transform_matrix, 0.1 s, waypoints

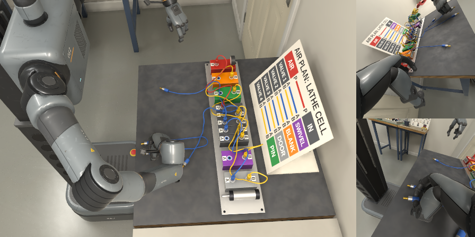R 317 -176 28, -41 -7 -91, 3 100 -9, 2, tips 16 31 107, 25 54 109, 6 44 65, -13 41 57. L 438 353 122, 0 1 -100, -57 82 1, 39, tips 17 -8 116, 27 -85 117, 6 -44 75, -13 -40 66. Base. Camera 451 -737 1137, -2 54 -84, 100 -4 -5
right matrix: -0.911 0.031 -0.410 0.317 0.064 0.996 -0.067 -0.176 0.407 -0.087 -0.909 0.028; gripper: 0.002; thumb: 0.016 0.031 0.107; index: 0.025 0.054 0.109; middle: 0.006 0.044 0.065; ring: -0.013 0.041 0.057
left matrix: -0.825 -0.565 0.001 0.438 -0.565 0.825 0.008 0.353 -0.006 0.006 -1.000 0.122; gripper: 0.039; thumb: 0.017 -0.008 0.116; index: 0.027 -0.085 0.117; middle: 0.006 -0.044 0.075; ring: -0.013 -0.040 0.066
base: 0.000 0.000 0.000

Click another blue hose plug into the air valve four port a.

right matrix: -0.973 0.070 -0.219 0.343 0.076 0.997 -0.019 -0.168 0.217 -0.035 -0.976 0.066; gripper: 0.000; thumb: 0.018 0.042 0.102; index: 0.024 0.044 0.103; middle: 0.006 0.045 0.063
left matrix: -0.825 -0.565 0.002 0.439 -0.565 0.825 0.008 0.354 -0.006 0.006 -1.000 0.123; gripper: 0.040; index: 0.027 -0.085 0.118
base: 0.000 0.000 0.001
